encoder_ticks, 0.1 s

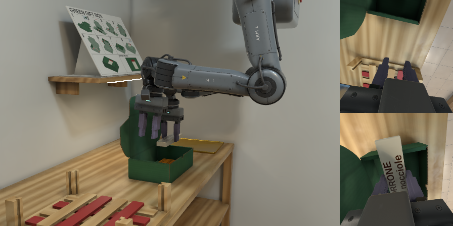R joints -2 2 -35 93 26 -90 99, 362 -66 919, 0 -1 -100, -100 0 0, 41. L joints -19 -2 2 120 -38 -97 -54, 322 214 996, 8 6 -100, -100 -1 -8, 34. Torso joints 656. Base. Camera -170 1205 1241, 38 -91 -16, -92 -39 1
2025,2070,1649,3104,2340,1021,3179,41,1830,2020,2072,3414,1617,939,1429,34,656,0,0,2048

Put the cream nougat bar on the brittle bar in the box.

2062,2033,1589,3042,2360,1032,3218,39,1830,2019,2072,3414,1617,939,1429,34,656,0,0,2048
